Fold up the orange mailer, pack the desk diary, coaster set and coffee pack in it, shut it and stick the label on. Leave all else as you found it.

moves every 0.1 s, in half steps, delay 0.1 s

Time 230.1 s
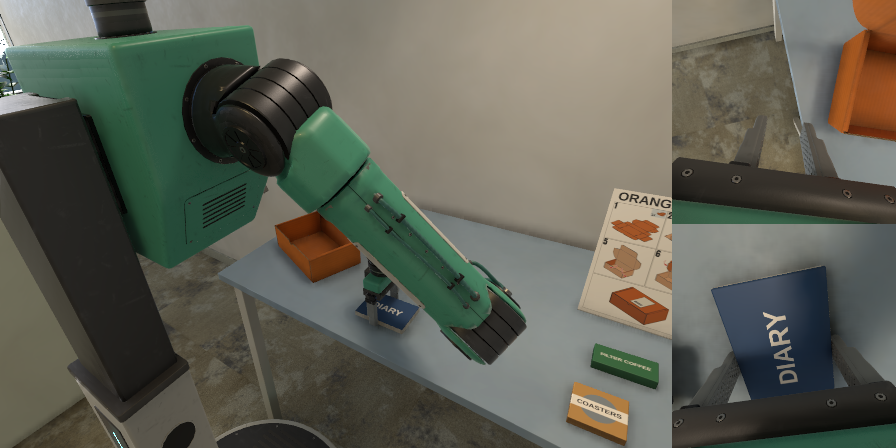C529 R518677444500600500441500419094e546606357 L430636559522597513549500413037e333586511

R468418519500468500500
R451442532500448500500
R445460537500438500500
R446468540500436500500e506496571
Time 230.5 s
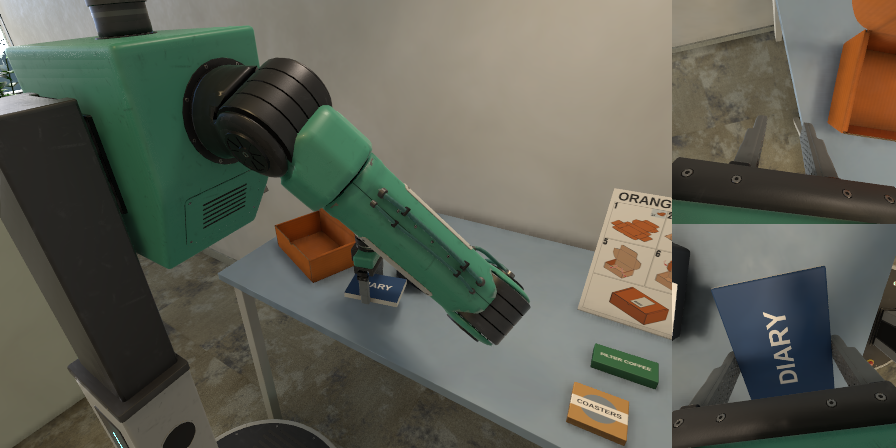C529 R512663448500600500461500408094e550604363 L430636558522597513549500413037e333586511

R446470542500436500500e503494579
R444470545500438500500e495494582
R446472548500438500500
R450476548500438500500
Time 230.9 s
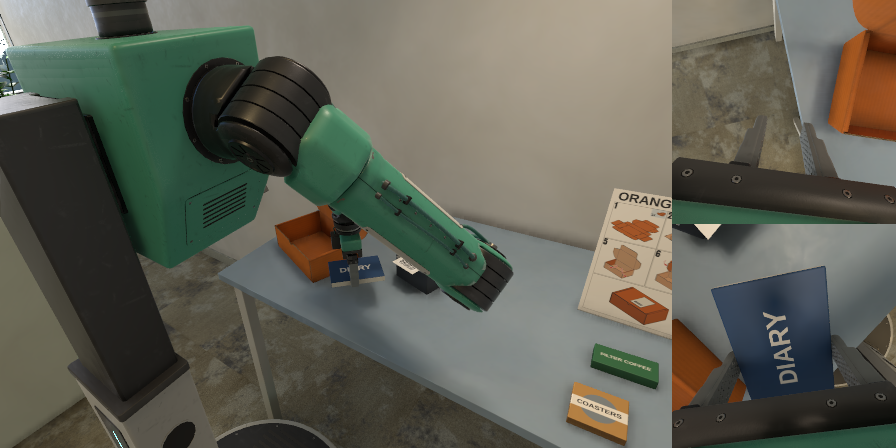C529 R500657458500600500509500400094e550603380 L430636559522597513549500413037e333586511

R452478548500438500500
R452478550500438500500
R453480554500436502500
R455484556500436500500e485474583
